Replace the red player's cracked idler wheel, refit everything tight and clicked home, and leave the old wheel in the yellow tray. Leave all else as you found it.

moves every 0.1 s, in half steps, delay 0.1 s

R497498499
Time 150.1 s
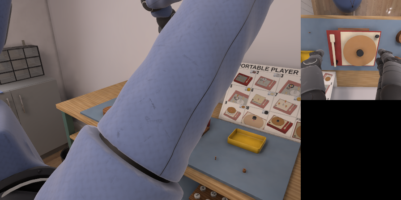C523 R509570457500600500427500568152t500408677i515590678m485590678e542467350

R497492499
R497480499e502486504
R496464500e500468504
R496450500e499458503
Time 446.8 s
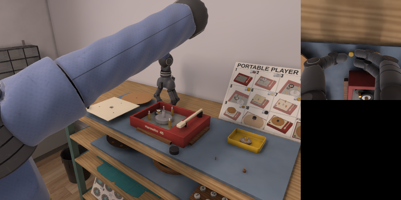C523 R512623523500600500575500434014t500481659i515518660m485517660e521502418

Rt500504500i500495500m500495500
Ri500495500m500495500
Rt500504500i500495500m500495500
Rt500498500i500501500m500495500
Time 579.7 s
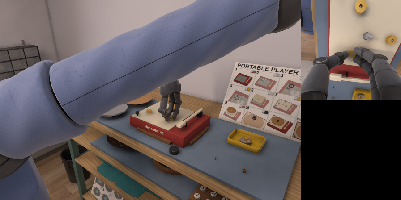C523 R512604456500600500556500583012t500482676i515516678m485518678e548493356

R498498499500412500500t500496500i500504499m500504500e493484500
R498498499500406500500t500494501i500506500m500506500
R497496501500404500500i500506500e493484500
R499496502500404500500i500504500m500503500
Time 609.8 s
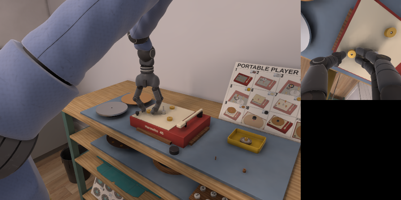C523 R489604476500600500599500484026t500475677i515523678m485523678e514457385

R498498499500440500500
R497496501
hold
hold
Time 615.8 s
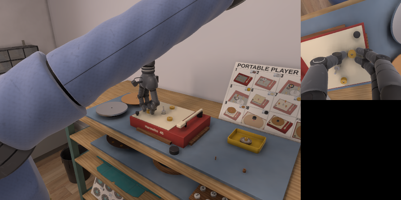C523 R490604476500600500441500581025t500476676i515523678m485522677e535483382

R496498502500410500500t500499500e499498502
R497498501500408500500m500501500
R500498500502406501500
R499498502502404501500e488482499
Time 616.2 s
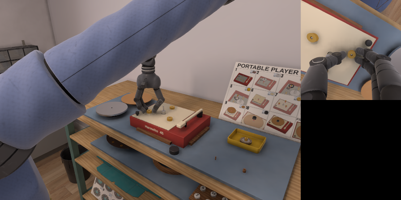C523 R490604476500600500403500524026t500475676i515523678m485523677e533480382

R496496502501402498500
R496496502501402498500
R496496502500404500500e486480503
R497498501500404500500
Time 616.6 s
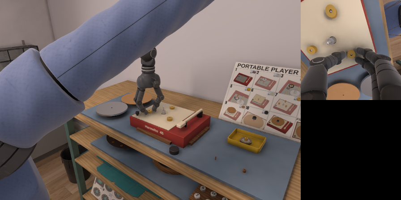C523 R490604476500600500411500454026t500475676i515523678m485523678e530476382

R494498501500402500500e482476505
R496498499502402501500
R496496499502402501500e483476503
R496498499500404500500
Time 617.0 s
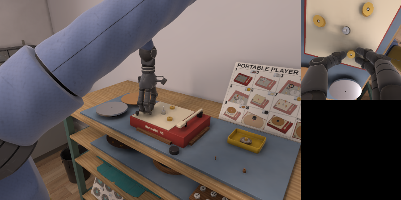C523 R490604477499600500465500406026t500475676i515523678m485523678e526470383

R494496501501404498500
R496498499502402501500e479478503
R497496498502400501500
R496496499501398498500
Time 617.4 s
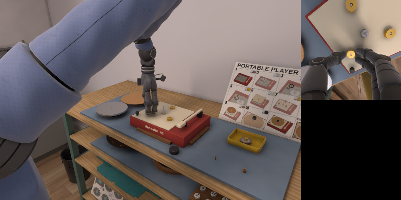C523 R490604476500600499536500407026t500475676i515523678m485523678e521464384

R496498499501398498500e474476509
R496496499502398501500
R497496498500398500500e475476505
R498498496500400500500
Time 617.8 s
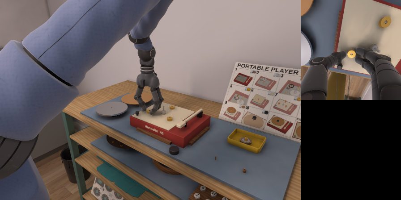C523 R489604476500600500591500458026t500475676i515523678m485523678e515458385

R497498498500398500500e473476508
R498498499502408501500
R497496501500446500500
R497498498500482500500
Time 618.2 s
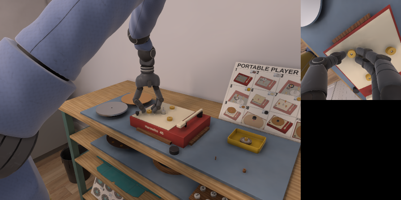C523 R489604476500600500597500526026t500475676i515523678m485523678e509452386

hold
R498498499500500500500
hold
hold
Rt500505500i500495500m500496500
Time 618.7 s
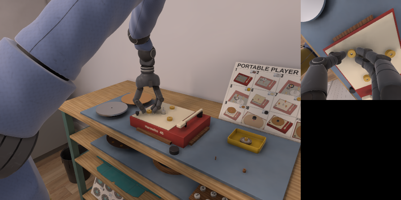C523 R489604476500600500596500529026t500475676i515523678m485523678e509452386

R497498501500502500500e517516500
R497500501500504500500e526524498
R497500501500508500500t500504500i500496500m500496500e528528497
R497498501500518500500t500501500i500499500m500501500e537534496
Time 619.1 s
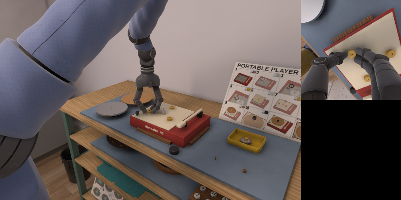C523 R489604476500600500596500527018t500479676i515520678m485520678e511454386

R497498501500532500500t500503499i500498499m500499500e542542495
R497500501498560499500t500505498i500496498m500498499
R497498501498584499500
R499496502499596497500t500507498i500495499m500496499
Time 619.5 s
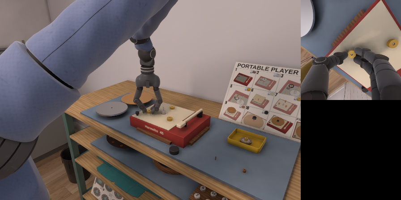C523 R489604476500600499600500493015t500481676i515518678m485518677e518461385

R499498502501600498500
R499498502500598500500t500508497i500494498m500497499
R502498501500598500500t500508497e522530500
R502498501498598499500t500509497i500493498m500497499
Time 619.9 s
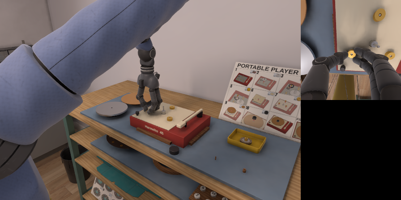C523 R489604477500600500569500428013t500481676i515518678m485516676e524468383

R501498498498598499500i500494499
R501500498498598499500e520530499
R501498498498598499500
R499500497498598499500i500495498e518526498
